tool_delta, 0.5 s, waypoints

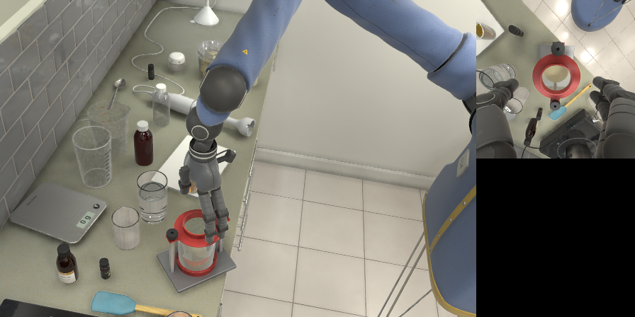R -15 910 841, 0 100 0, 50 1 -86, 138, tips 0 -81 177, 15 79 178, -15 80 179. Base. Camera 2022, 6 66 75, 100 -8 0

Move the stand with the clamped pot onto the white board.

R500502562500500500501t500501500i500500500m500499500 B500500500
